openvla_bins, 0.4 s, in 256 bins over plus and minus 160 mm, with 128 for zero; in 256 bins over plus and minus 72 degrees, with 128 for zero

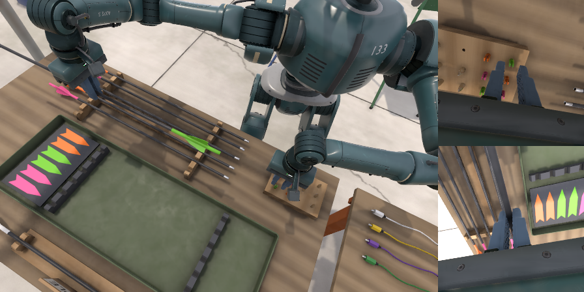R -320 -138 621, -8 49 87, -45 76 -47, 7. L 177 107 703, -9 50 86, -88 -44 16, 20. Base. Camera 1517, 9 -49 -87

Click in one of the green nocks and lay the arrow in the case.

128 128 128 128 128 128 0 126 137 145 128 128 128 46 128 128 128
